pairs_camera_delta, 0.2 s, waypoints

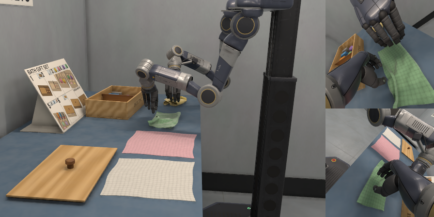R 72 -51 1658, 3 97 24, -9 24 -97, 36, tips 15 21 124, 21 72 125, 4 72 126, -13 73 122, -28 75 109. L -41 2 1611, 4 97 26, -10 26 -96, 36, tips 15 -21 125, 21 -72 125, 4 -72 125, -13 -73 122, -27 -75 109. Base. Camera 475, 2 -97 -26

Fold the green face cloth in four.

R: position x=-1 y=+9 z=-6 grip=+1 thumb thumb_x=+0 thumb_y=+0 thumb_z=+0 little little_x=+1 little_y=+0 little_z=+0 | L: position x=+1 y=+2 z=+3 rotation rx=-0.1 ry=+1.3 rz=+0.3 grip=-1 thumb thumb_x=+0 thumb_y=+0 thumb_z=+0 index index_x=+0 index_y=+0 index_z=+0 little little_x=+0 little_y=+0 little_z=+0 | base forward=+0 left=+0 turn_left=+0.0
